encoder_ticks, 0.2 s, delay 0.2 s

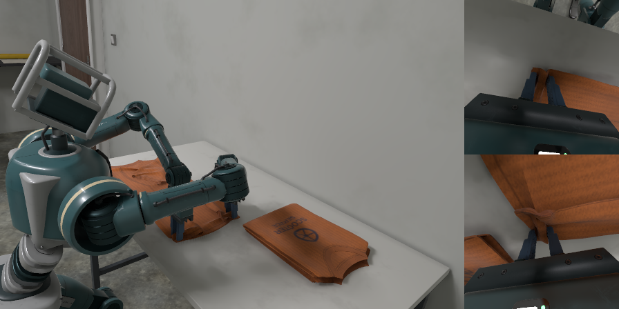R joints 103 22 -112 81 -84 70 -123, 559 -105 818, 18 -1 -98, 0 100 -1, 23. L joints 112 -7 -110 97 111 -66 96, 324 -106 817, 0 0 -100, 1 100 0, 23. Torso joints 259. Base. Camera -206 -924 1491, 63 69 -37, 76 -65 8
3220,2301,771,2970,1091,2846,650,23,3320,1966,793,3155,3306,1301,3136,23,259,0,0,2048

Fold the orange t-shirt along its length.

3216,2295,772,2966,1091,2843,653,12,3320,1971,786,3165,3301,1303,3139,12,259,0,0,2048
